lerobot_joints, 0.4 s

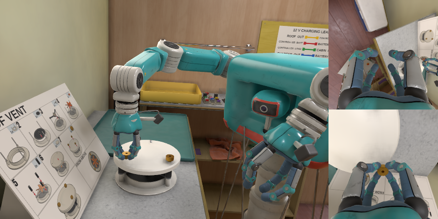R joints 99 21 -92 50 -72 81 -158, 577 -63 120, -1 0 -100, 91 42 -1, 17, tips 0 -16 123, 15 0 123, 0 15 123, -16 0 122. L joints 48 71 -26 129 -103 87 60, 439 275 193, 41 -20 -89, 91 3 42, 37, tips 0 25 123, 25 0 123, 0 -25 123, -25 0 123. Torso joints 386. Base. Camera 799 553 454, -46 -84 -29, -89 46 6
{"right_j1.pos": 99.3, "right_j2.pos": 20.7, "right_j3.pos": -92.1, "right_j4.pos": 50.1, "right_j5.pos": -71.9, "right_j6.pos": 80.8, "right_j7.pos": -158.0, "right_grip.pos": 14, "right_thumb_x.pos": 0.0, "right_thumb_y.pos": -16.3, "right_thumb_z.pos": 122.7, "right_index_x.pos": 15.4, "right_index_y.pos": 0.0, "right_index_z.pos": 122.7, "right_middle_x.pos": 0.0, "right_middle_y.pos": 14.5, "right_middle_z.pos": 122.9, "right_ring_x.pos": -15.5, "right_ring_y.pos": 0.0, "right_ring_z.pos": 122.3, "left_j1.pos": 47.6, "left_j2.pos": 71.0, "left_j3.pos": -25.7, "left_j4.pos": 128.9, "left_j5.pos": -103.0, "left_j6.pos": 87.4, "left_j7.pos": 60.4, "left_grip.pos": 29, "left_thumb_x.pos": 0.0, "left_thumb_y.pos": 25.3, "left_thumb_z.pos": 122.9, "left_index_x.pos": 25.0, "left_index_y.pos": 0.0, "left_index_z.pos": 123.2, "left_middle_x.pos": 0.0, "left_middle_y.pos": -25.0, "left_middle_z.pos": 123.2, "left_ring_x.pos": -24.9, "left_ring_y.pos": 0.0, "left_ring_z.pos": 123.2, "t1.pos": 385.6, "forward.pos": 0.0, "left.pos": 0.0, "turn_left.pos": 0.0}

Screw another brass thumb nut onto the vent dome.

{"right_j1.pos": 98.4, "right_j2.pos": 27.7, "right_j3.pos": -92.3, "right_j4.pos": 57.5, "right_j5.pos": -72.6, "right_j6.pos": 79.8, "right_j7.pos": -157.7, "right_grip.pos": 2, "right_thumb_x.pos": 0.0, "right_thumb_y.pos": -0.5, "right_thumb_z.pos": 114.2, "right_index_x.pos": -7.3, "right_index_y.pos": 0.0, "right_index_z.pos": 109.5, "right_middle_x.pos": 0.0, "right_middle_y.pos": -8.4, "right_middle_z.pos": 109.4, "right_ring_x.pos": 5.3, "right_ring_y.pos": 0.0, "right_ring_z.pos": 110.3, "left_j1.pos": 47.5, "left_j2.pos": 71.0, "left_j3.pos": -25.7, "left_j4.pos": 128.9, "left_j5.pos": -103.0, "left_j6.pos": 87.4, "left_j7.pos": 60.4, "left_grip.pos": 30, "left_thumb_x.pos": 0.0, "left_thumb_y.pos": 25.3, "left_thumb_z.pos": 123.4, "left_index_x.pos": 25.5, "left_index_y.pos": 0.0, "left_index_z.pos": 123.6, "left_middle_x.pos": 0.0, "left_middle_y.pos": -25.4, "left_middle_z.pos": 123.3, "left_ring_x.pos": -25.3, "left_ring_y.pos": 0.0, "left_ring_z.pos": 123.3, "t1.pos": 385.6, "forward.pos": -0.1, "left.pos": 0.0, "turn_left.pos": 0.0}
